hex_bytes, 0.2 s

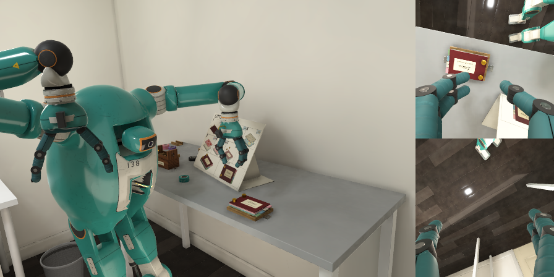R -305 214 656, 1 100 0, 96 -1 28, 126, tips 0 -75 146, 12 74 147, -12 74 147. L 64 355 1085, 0 100 0, -77 0 63, 45, tips 0 32 146, 12 -30 146, -12 -30 147. Base. Camera 539, -1 24 97, 100 6 0

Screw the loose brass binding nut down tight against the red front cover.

800800800800800800000800800800800800800800800800800800810800800800A4B800800800800800800800800800800800800
